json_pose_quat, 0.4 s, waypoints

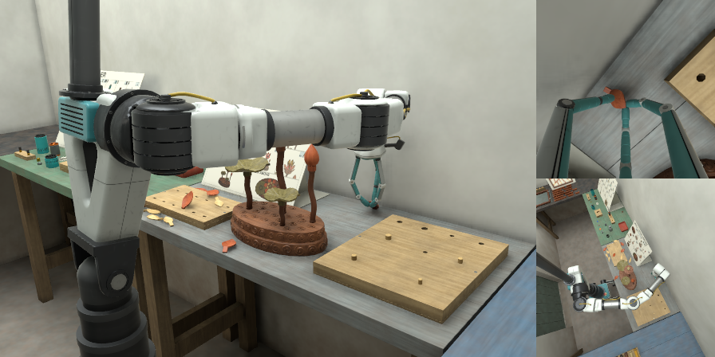R 756 -105 36, 8 3 -100, -96 -27 -9, 17, tips 0 -31 200, 6 3 200, -6 4 200. Base. Camera -327 -885 543, 63 71 -31, 74 -67 -4
{"arm": {"position": [0.756, -0.105, 0.036], "rotation": [0.036, -0.796, 0.604, -0.026], "gripper": 0.017, "thumb": [0.000, -0.031, 0.200], "index": [0.006, 0.003, 0.200], "middle": [-0.006, 0.004, 0.200]}, "base": [0.000, 0.000, 0.000]}

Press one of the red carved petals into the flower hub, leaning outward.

{"arm": {"position": [0.773, -0.100, 0.050], "thumb": [0.000, -0.031, 0.199], "middle": [-0.006, 0.003, 0.200]}}
